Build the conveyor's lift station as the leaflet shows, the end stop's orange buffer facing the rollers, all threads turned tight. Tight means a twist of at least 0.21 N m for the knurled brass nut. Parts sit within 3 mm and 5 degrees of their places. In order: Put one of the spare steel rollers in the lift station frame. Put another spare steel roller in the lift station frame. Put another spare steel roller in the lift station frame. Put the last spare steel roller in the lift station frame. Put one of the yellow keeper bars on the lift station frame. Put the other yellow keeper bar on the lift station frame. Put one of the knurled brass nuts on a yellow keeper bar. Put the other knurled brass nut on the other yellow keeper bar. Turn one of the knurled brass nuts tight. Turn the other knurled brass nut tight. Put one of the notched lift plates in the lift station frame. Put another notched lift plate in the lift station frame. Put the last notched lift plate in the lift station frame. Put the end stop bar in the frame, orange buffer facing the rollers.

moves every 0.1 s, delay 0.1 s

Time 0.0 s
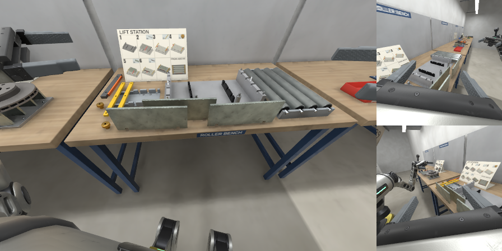C546 R564520303407509537536489593110e613572239 L437520330584507554552522417110e395579266 E511546

hold
R500498500 L500498500
R500492500e500492500 L500492500e500492500
R500484500e500483500 L500484500e501484500
R500477500e500477500 L500477500e499477500
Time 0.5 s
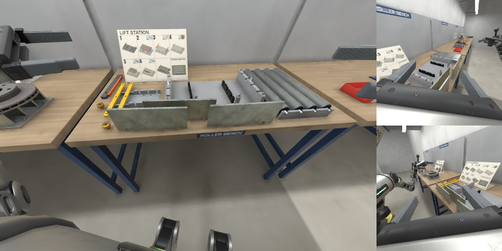C546 R564519303407509537536489593110e613572239 L437519330584507554552522417110e395579266 E511546

R500473500e502475502 L500473500e497474502
R500475500e501477502 L500476500e498476501
R500478500e500479500 L500478500e500479500
R500479500e500479499 L500479500e501479500
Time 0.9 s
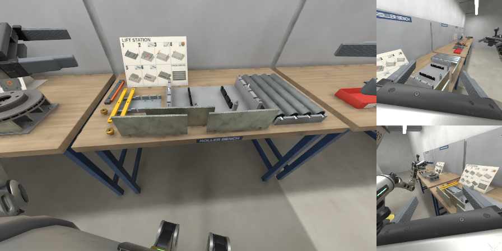C546 R564518303407509537536489593110e614572240 L437518330584507554552522417110e394579267 E511546

R500478500e500478500 L500478500e500478500
R500480500e500479500 L500479500e500479500
R500481500e500480499 L500481500e501480500
R500485500e498483497 L500485500e503484498
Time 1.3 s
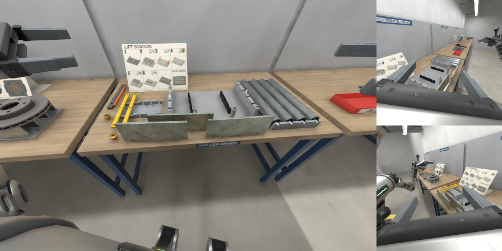C546 R564518303407509537536489593110e614572240 L437518330584507554552522417110e394579267 E511546

R500491500e498490497 L500492500e503490497
hold
R500500500
L500499500
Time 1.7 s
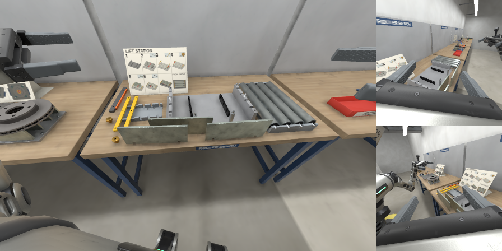C546 R564520303407509537536489593110e613572239 L437520330584507554552522417110e395579266 E511546

hold
hold
Re496503505
Re490508512
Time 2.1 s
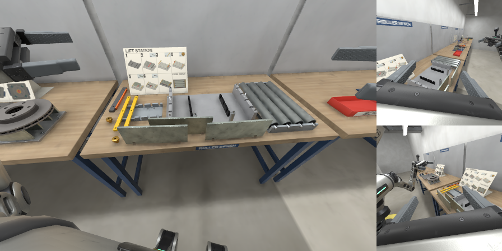C546 R564520303407509537536489593110e613572239 L437520330584507554552522417110e395579266 E511546

Re486510516
hold
hold
hold
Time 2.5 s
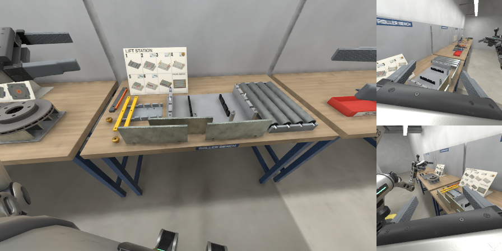C546 R564520303407509537536489593110e609575244 L437520330584507554552522417110e395579266 E511546

R503504501498503499460 L500504501498498501460
R506508502495507498460 L500510503495495502460
R509513502493511497460e503503484 L500515504492491503466
R512517502491514497485 L499520505489489504500
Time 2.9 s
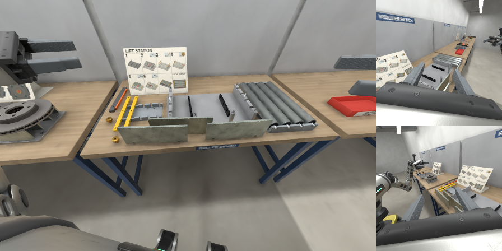C546 R566522304410512542542492591068e610575242 L437523330581511558555519419062e395580265 E511546

R513519502490516497500 L499523505488488504500
R514519503489516496500 L499523505487488505500
R514519503489516496500 L499523505487487505500
R515519502489516496500 L499524505487487505500
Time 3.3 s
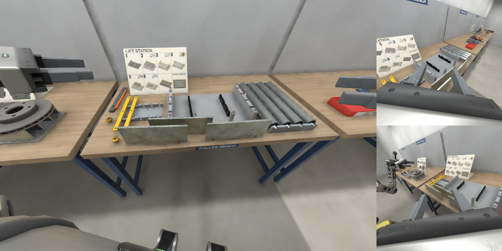C546 R572530305423524559561503579062e612576232 L436532333568528568568509428062e392579259 E511546

R515520502489516496500 L499524504488487505500
R515520502490516496500 L499523504488488505500
R514520501490516496500 L499524504487488504500
R515520501489516496500 L499524504487487504500
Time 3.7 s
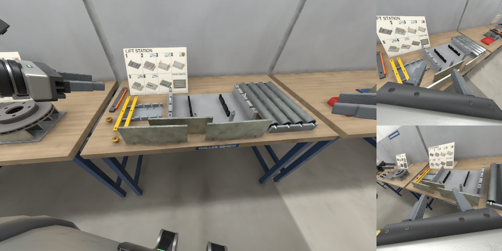C546 R578539306440538571579510561062e614575224 L436542335552545572581502441062e389576256 E511546

R515519500489515496500 L499524503487487505500
R515519500489515496500 L499523503487488505500
R515520500489516496500 L499523503487488505500
R515520500489516496500 L499523503488488505500
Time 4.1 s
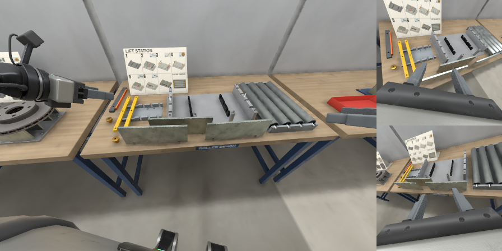C546 R584547306460553575591513539062e616572218 L435553336535562570590498457062e384570256 E511546

R515519499489516496500 L499523502488488505500
R515519499490516496500 L499522502488488504500
R515519499490516495500e506489499 L499522502488488504500
R515519498489516495500e508487501 L499521501488488504500
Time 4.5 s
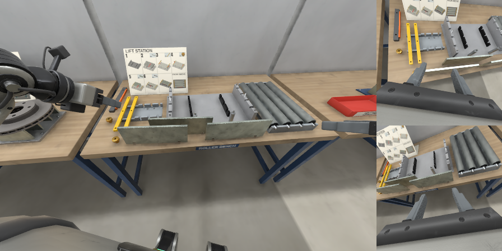C546 R591556305481566572598512515062e618568215 L435563337518576563597498475062e380560260 E511546

R516519498489516496500e509484501 L499516501491491503500
R515519498489516497500 L498511501494494502500
R514518498490516496500 L499505500497497501500
R514517498490515496500
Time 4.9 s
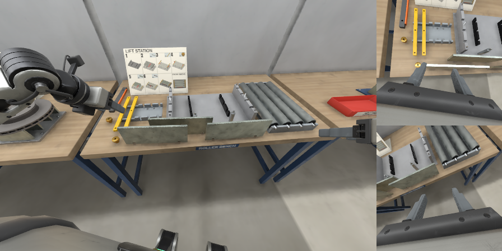C546 R596563305499577564599507492062e622561215 L434569337508583555599500486062e377548265 E511546

R511514497492511497500
R508509498495508498500 L500500500500500500500
R504505499497504499500
hold
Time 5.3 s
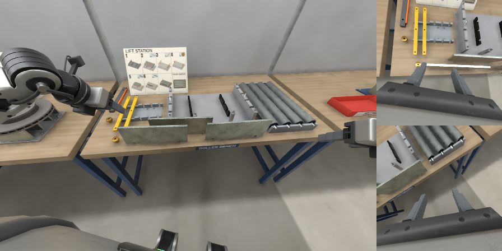C546 R601569304514584553596500474062e625555218 L434569337507584554599500487062e377548266 E511546

R500500500500500500500
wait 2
B500500495
B500500487
B500500477
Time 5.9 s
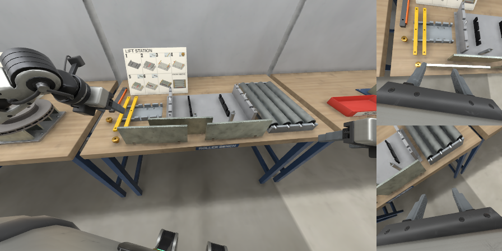C546 R602569304515584553596500473062e625554218 L434569337507584554599500487062e377548266 E511546

L501500500 B500500468
R500500499 B500500459
B500500450
R501500499 L501500500 B500500443
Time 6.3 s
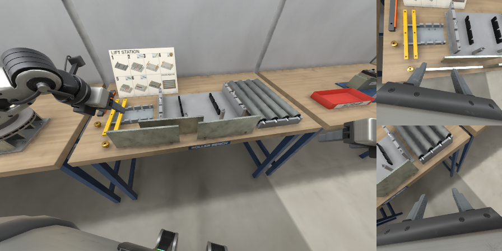C546 R602569304514584553596500473062e625555218 L434569337507584554599500487062e377548266 E511546

B500500437
B500500431
B500500426
B500500422
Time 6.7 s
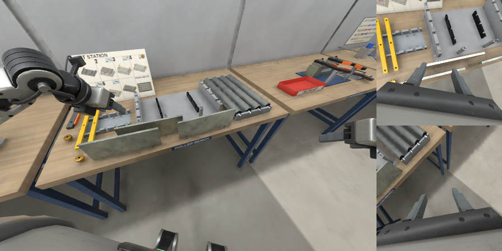C546 R602569303514584553596500474062e625555217 L435569337507584554599500487062e377547266 E511546

L501499501 B500500420
R500500499500501500500 B500500418
L500500500 B500500418
R500500500 B500500419
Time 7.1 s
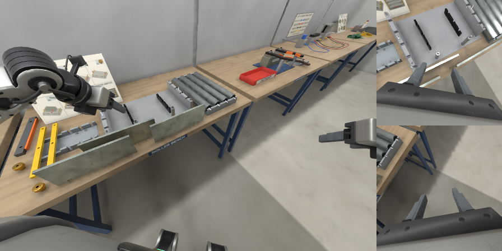C546 R602569303515584553596500473062e625555217 L435569338507584554599500487062e377547266 E511546

B500500421
B500500424
B500500428
B500500433
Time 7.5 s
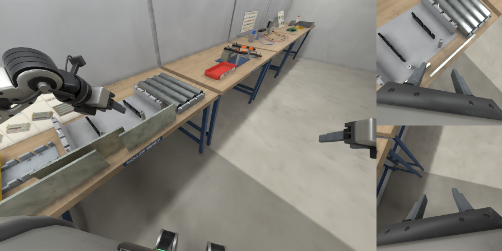C546 R602569303515584553596500473062e625555217 L435569338507584554599500487062e377547266 E511546

B500500439
B500500447
B500500455
B500500463
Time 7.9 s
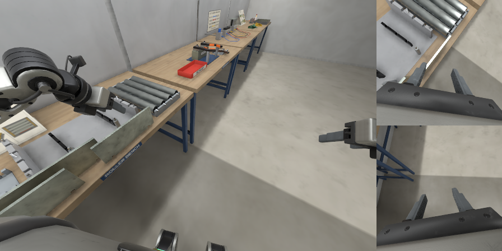C546 R602569303515584553596500473062e625555217 L435569338507584554599500487062e377547266 E511546

R499500501 L499500500 B500500472
B500500481
B500500491
R500500501500499500500 L499500499 B503500502
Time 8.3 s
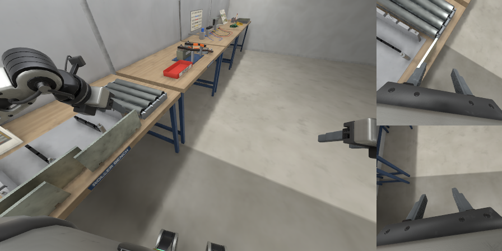C546 R601569304515584553596500473062e625555218 L434569338507584554599500487062e377547266 E511546

B511500513
B521500525
B531501536
R499501502 B540502547
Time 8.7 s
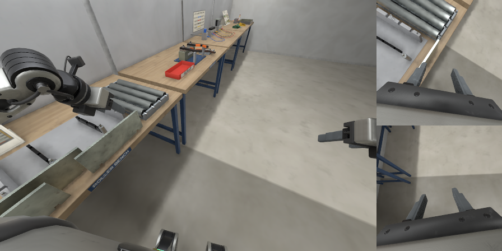C546 R602569304514584553596500474062e625555221 L434569337507583555599500487062e377548266 E511546

L499500501 B548503556
B555503564
R500500501 L499501500 B560503570
B564504574
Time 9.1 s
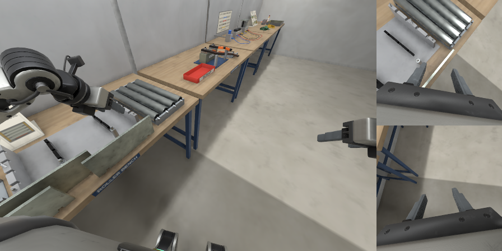C546 R601569304514584553596500474062e625555218 L434569337507583555599500487062e377548266 E511546

B566505577
R499500501 B567505579
B566505579
B564505576
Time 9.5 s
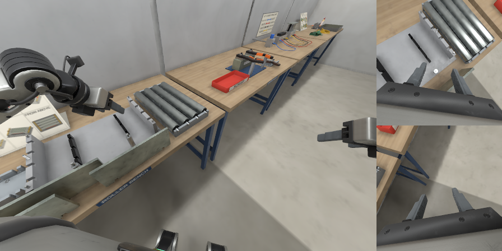C546 R601569304514584553596500474062e625554218 L434569337507584554599500487062e377548265 E511546

B561504571
B556503565
B549503558
B541502549
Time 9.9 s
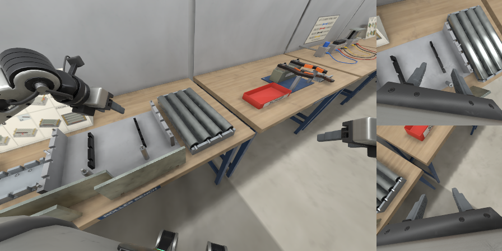C546 R601569304514584552596500474062e625554218 L434569337507584554599500487062e377548265 E511546

R499499498 B532502539
B523501528
L501499500 B513500516
R501499498
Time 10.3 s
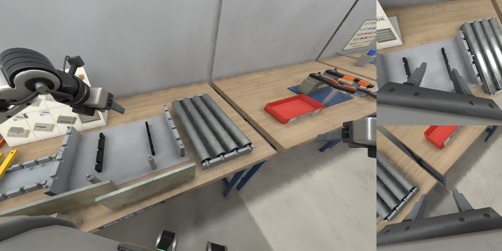C546 R601569304514584552596500474062e625554218 L434569337507584554599500487062e377548265 E511546

hold
hold
hold
hold
